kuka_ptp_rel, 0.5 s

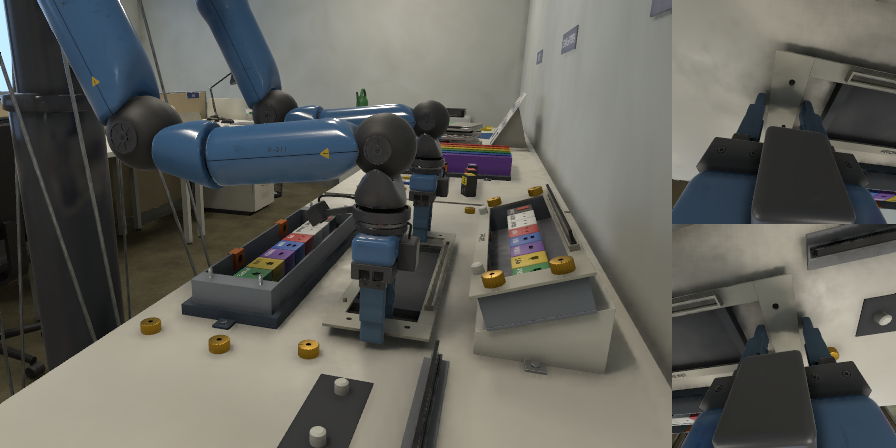R joints 0 19 78 0 -97 0, 550 -216 821, 0 0 -100, 0 -100 0, 50. L joints -1 19 77 0 -97 1, 553 210 821, -1 0 -100, 0 -100 0, 50. Torso joints 713. Base. Camera 664 -804 1118, -27 92 -27, 96 28 2

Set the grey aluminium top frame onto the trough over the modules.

R: PTP_REL {A1 -0.01, A2 -0.09, A3 0.67, A4 0.00, A5 -0.62, A6 0.02}
R: GRIP(34.0)
L: PTP_REL {A1 0.00, A2 0.06, A3 0.34, A4 -0.01, A5 -0.43, A6 0.01}
L: GRIP(33.6)
